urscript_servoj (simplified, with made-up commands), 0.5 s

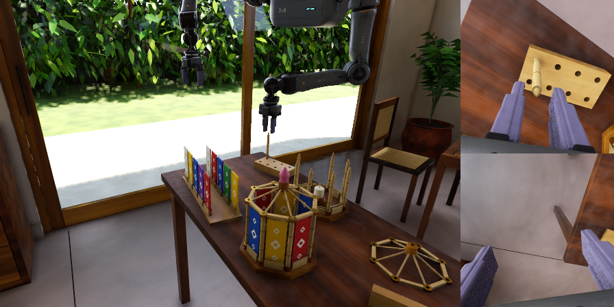R joints -44 114 2 122 -43 -6 129, 310 -435 378, 0 0 -100, 0 100 0, 94. L joints -5 8 -57 95 1 -85 57, 220 -31 187, 0 0 -100, 0 100 0, 29. Torso joints 733. Base. Camera 1378 627 600, -74 -56 -38, -61 79 1
right: servoj([-0.7692, 1.9959, 0.0283, 2.1206, -0.7436, -0.1010, 2.2547])
right: rq_move(0)
left: servoj([-0.0935, 0.1446, -0.9926, 1.6588, 0.0122, -1.4862, 0.9872])
left: rq_move(176)
set_torso([0.733])
set_base([0.000, 0.000, 0.0000])

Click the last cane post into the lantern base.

left: servoj([-0.0687, 0.0996, -0.9900, 1.4316, 0.0170, -1.3122, 0.9773])
left: rq_move(254)
set_base([0.000, 0.000, -0.0002])
